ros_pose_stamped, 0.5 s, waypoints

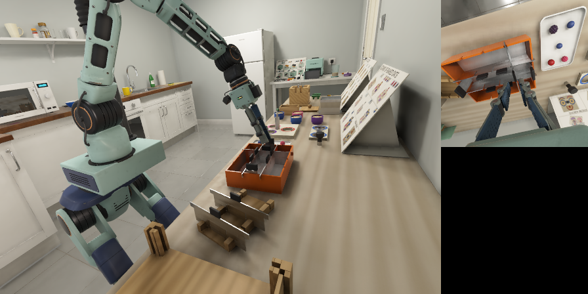R 461 293 113, 38 3 -93, -9 100 -1, 24. Base. Camera 716 -364 366, -52 77 -37, 85 51 -13
pose: {position: {x: 0.4611, y: 0.2929, z: 0.1127}, orientation: {x: -0.044, y: 0.980, z: 0.006, w: 0.192}}
gripper: {position: 0.0240}
base: {forward: 0.0000, left: 0.0000, turn_left: 0.000}

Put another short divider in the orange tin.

pose: {position: {x: 0.4699, y: 0.1967, z: 0.1462}, orientation: {x: 0.007, y: 0.981, z: -0.003, w: 0.194}}
base: {forward: 0.0002, left: -0.0001, turn_left: 0.000}
